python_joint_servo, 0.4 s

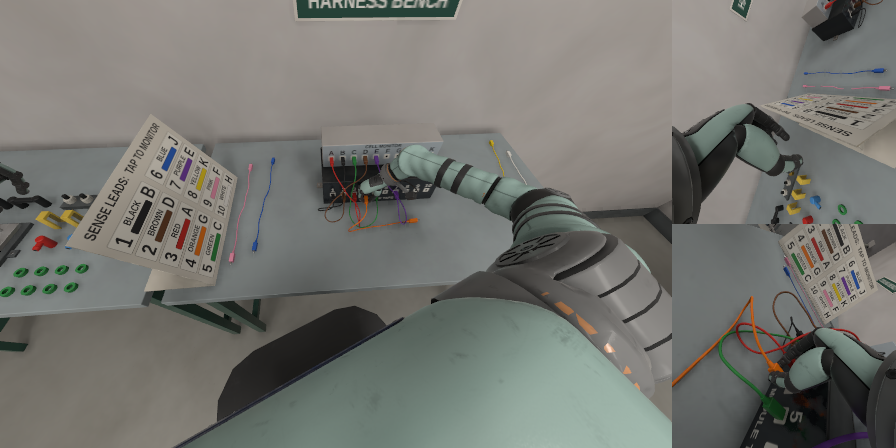R joints 20 62 -30 91 105 -59 -45, 448 -338 58, 16 -7 -99, 39 92 0, 1, tips 14 30 104, 14 49 105, 6 38 53. L joints 66 87 -51 106 112 -68 7, 499 325 353, 17 18 -97, -72 70 0, 15, tips 13 -20 104, 13 -59 105, 5 -36 62. Torso joints 360. Base. Head -26 55. Camera 71 -32 628, 49 -25 -83, -44 -90 1
right.servo_j([0.344, 1.080, -0.524, 1.589, 1.839, -1.035, -0.788])
right.gripper.move(0.001)
right.move_thumb(0.014, 0.030, 0.104)
right.move_index(0.014, 0.049, 0.105)
right.move_middle(0.006, 0.038, 0.053)
left.servo_j([1.155, 1.527, -0.888, 1.842, 1.957, -1.194, 0.114])
left.gripper.move(0.015)
left.move_thumb(0.013, -0.020, 0.104)
left.move_index(0.013, -0.059, 0.105)
left.move_middle(0.005, -0.036, 0.062)
torso.move(0.360)
base.move(0.000, 0.000, 0.000)
head.move(-0.458, 0.960)

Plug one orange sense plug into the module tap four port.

right.servo_j([0.364, 1.069, -0.523, 1.551, 1.886, -1.075, -0.845])
right.gripper.move(0.000)
right.move_thumb(0.014, 0.041, 0.100)
right.move_index(0.016, 0.037, 0.100)
left.servo_j([1.156, 1.526, -0.889, 1.841, 1.957, -1.194, 0.114])
left.move_thumb(0.013, -0.019, 0.105)
left.move_index(0.013, -0.058, 0.105)
left.move_middle(0.005, -0.037, 0.062)
